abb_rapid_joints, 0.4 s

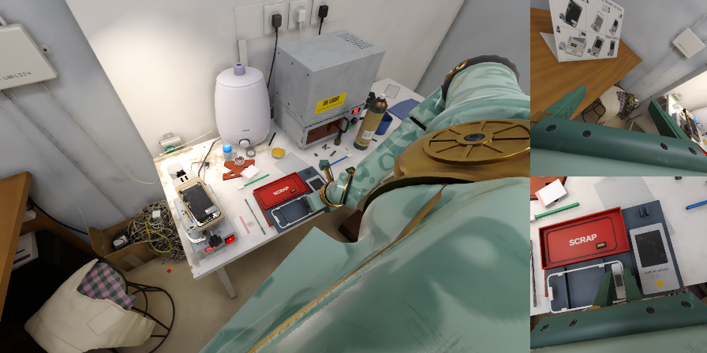R joints 61 83 -125 117 3 -49 -49, 277 -450 30, 47 -15 -87, -30 -95 0, 18. L joints -7 116 -82 135 -59 -86 28, 239 457 247, 91 -6 -41, 10 -93 36, 110. Torso joints 375. Base. Head -46 51. Camera 105 -55 656, 43 -45 -78, -72 -69 0
T_ROB_R: MoveAbsJ [60.8,82.9,-124.8,116.8,3.2,-49.4,-49.2], vmax, fine, tool0;
T_ROB_R: g_MoveTo 18.3;
T_ROB_L: MoveAbsJ [-7.3,116.0,-82.4,134.7,-59.0,-86.3,28.0], vmax, fine, tool0;
T_ROB_L: g_MoveTo 110.0;
Set_torso [375.0];
Set_base [0.0,0.0,0.0];
Set_head [-46.2,51.3];

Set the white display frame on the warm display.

T_ROB_R: MoveAbsJ [64.3,85.4,-121.9,124.9,15.3,-57.5,-53.7], vmax, fine, tool0;
T_ROB_R: g_MoveTo 0.0;
T_ROB_L: MoveAbsJ [-7.3,116.0,-82.2,134.7,-59.0,-86.1,27.9], vmax, fine, tool0;
